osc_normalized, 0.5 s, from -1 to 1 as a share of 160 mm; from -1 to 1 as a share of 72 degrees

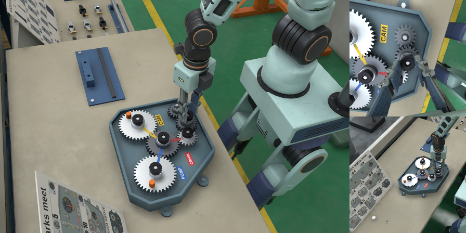R 299 -32 101, 0 0 -100, -91 -41 1, 31. Base. Camera 605 551 828, -27 -60 -75, -94 34 7

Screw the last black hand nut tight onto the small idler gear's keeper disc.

[0.000, 0.000, 0.000, 0.000, 0.000, 0.000, 0.33, 0.000, 0.000, 0.000]
